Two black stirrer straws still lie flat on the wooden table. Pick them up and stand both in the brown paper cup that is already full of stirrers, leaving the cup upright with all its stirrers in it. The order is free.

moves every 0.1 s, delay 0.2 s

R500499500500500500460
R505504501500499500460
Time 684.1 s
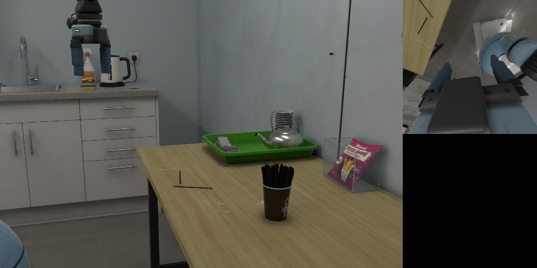C512 R425519534500600500451500413094e337427474

R512511503500498500460
R520520505500496500460
R527527506500494500460
R532533507500493500460
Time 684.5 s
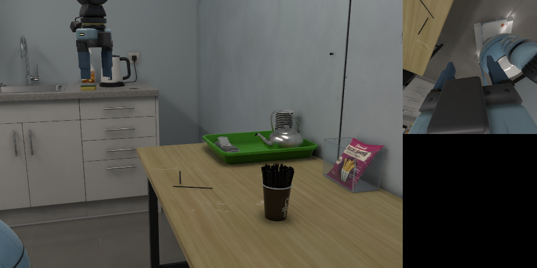C512 R430523535500600500454500411067e343426477

R534536507500493500460
R534537507500493500460
R533537508500493499460
R532538508500493499500
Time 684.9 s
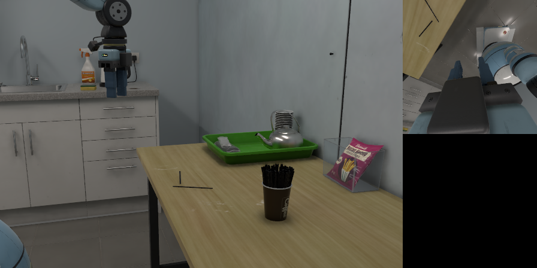C512 R442537537499600500463500407036e356426485

R532539507500493499500
R532540507500493500500
R530540507501492500500
R528540506501493499500
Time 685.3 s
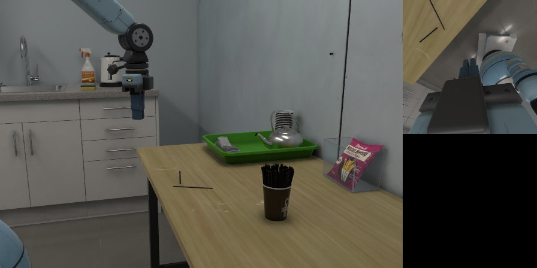C512 R458556541500600500474499403000e381431498

R526538505500493499522
R521534505500494500500
R516528504500497500500
R511519503500499499500
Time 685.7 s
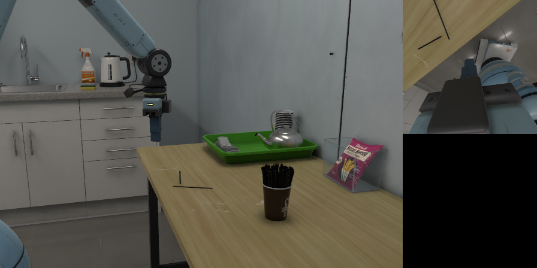C512 R468572543499600500483500401000e394436504

R506512502
R503507501
R502504500e503502505
R501501500
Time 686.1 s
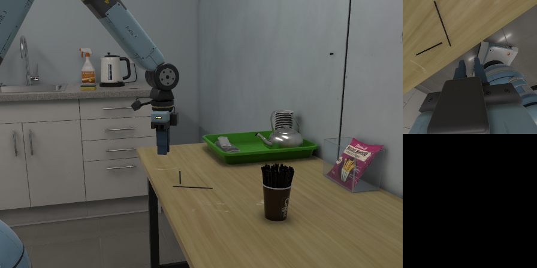C512 R473580544500600500485500401022e404442508

hold
hold
hold
hold
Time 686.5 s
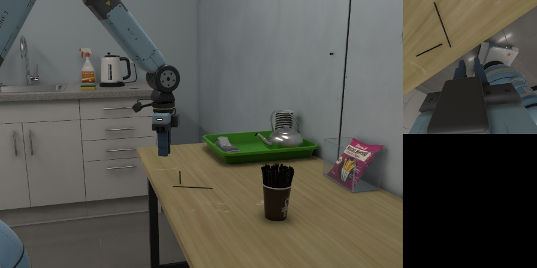C512 R473581544500600500485500401022e404442509

hold
R499498500
hold
hold
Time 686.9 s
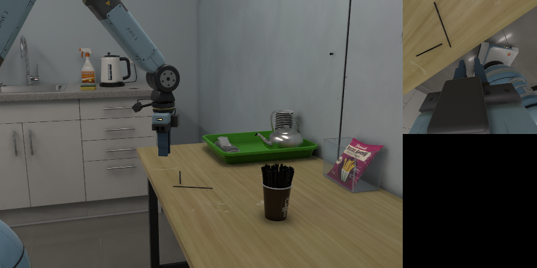C512 R473581544500600500485500401022e404442509

R501500501
R508504503
R517510506
R526517509
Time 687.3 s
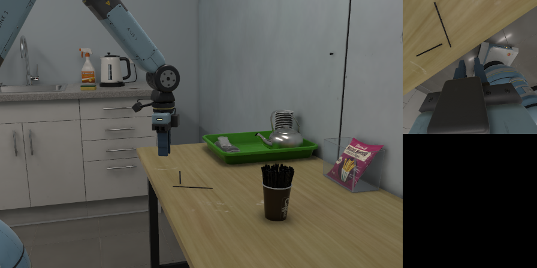C512 R473581544500600500485500401022e404442509

R532521512
R537524513
R539525513
R540526514
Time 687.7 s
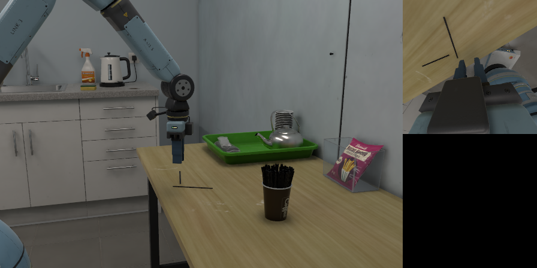C512 R485589549500600500485500401022e414449513

R539526514
R536526512
R530526510
R521524508
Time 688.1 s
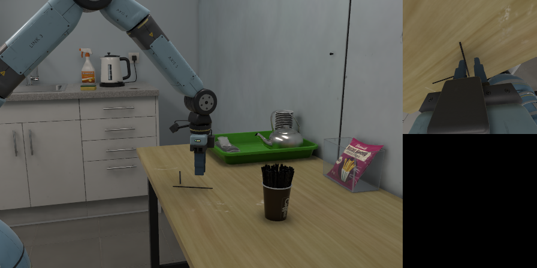C512 R502601555499600500485500401022e429462519

R512521505
R506514502
R503509501
R501505501
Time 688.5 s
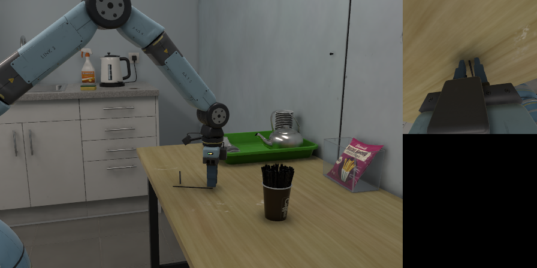C512 R511612557500600500485500401022e440475523

R499504501
R499501500
hold
hold
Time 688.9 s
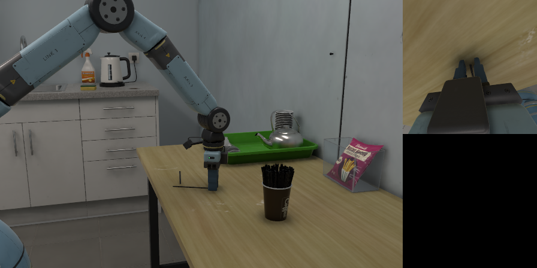C512 R511614558500600500485500401022e440476523

R499501500
R499502500
hold
hold
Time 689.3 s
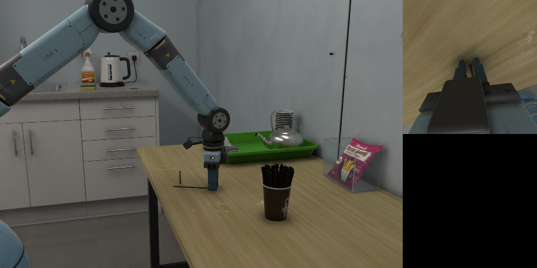C512 R511614557500600500485500401022e440476523

R499501500
R499499500500500500485
hold
hold
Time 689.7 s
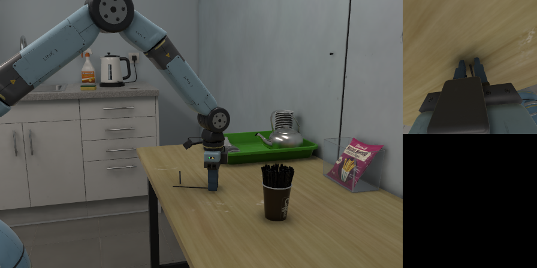C512 R511614557500600500485500401022e440476523

hold
hold
hold
hold
